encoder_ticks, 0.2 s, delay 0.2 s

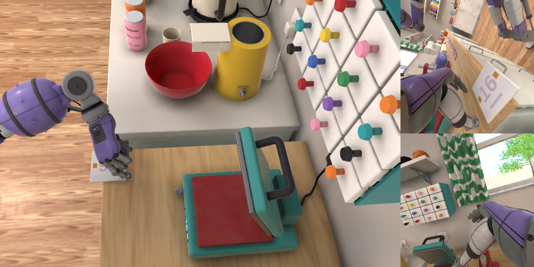R joints 110 36 -61 141 -144 87 -56, 436 35 377, 41 74 -53, 90 -27 33, 96, tips 15 -12 123, 21 106 124, 4 106 125, -13 107 122. L joints 0 50 41 95 -79 90 61, 354 458 29, 56 -3 -83, 4 100 -2, 39, tips 15 -10 124, 15 -84 125, 6 -44 74, -10 -40 66. Torso joints 461. Camera 432 19 838, 12 53 -84, 99 -10 8
3305,2457,1358,3656,414,3037,1407,96,15,-12,123,21,106,124,4,106,125,-13,107,122,2053,2613,2518,3132,1150,3068,2740,39,15,-10,124,15,-84,125,6,-44,74,-10,-40,66,461

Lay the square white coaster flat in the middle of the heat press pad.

3303,2458,1357,3656,412,3037,1408,96,15,-12,123,21,106,124,4,106,125,-13,107,122,1975,2573,2598,3258,1073,3070,2600,17,15,-25,124,15,-70,125,6,-44,74,-10,-40,66,461
